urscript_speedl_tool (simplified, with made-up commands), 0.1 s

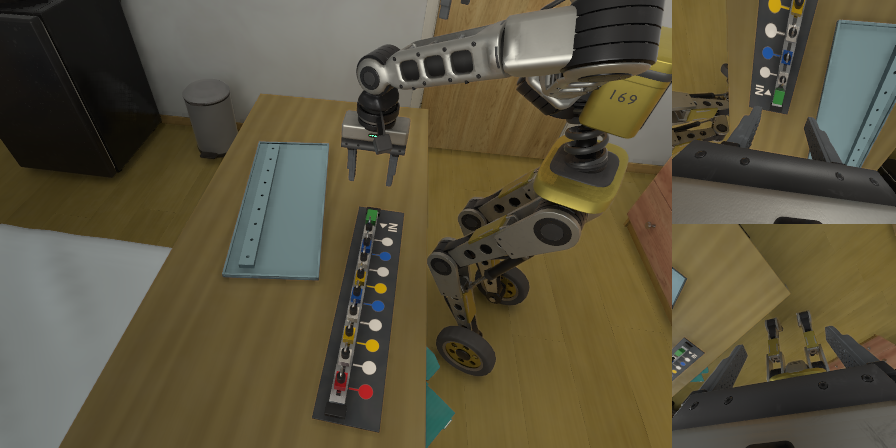R 287 341 1027, 0 100 0, 59 0 81, 110. L 71 495 586, -1 100 0, -98 -1 20, 60. Base. Camera 641, 1 73 68, 100 -1 0

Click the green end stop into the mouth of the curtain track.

right: speedl(in_tool([0.000, 0.000, 0.000, 0.00, 0.00, 0.00]), a=5)
right: rq_move(0)
left: speedl(in_tool([0.006, 0.024, -0.019, 0.00, 0.00, 0.00]), a=5)
left: rq_move(115)
set_base([0.000, 0.000, 0.00])
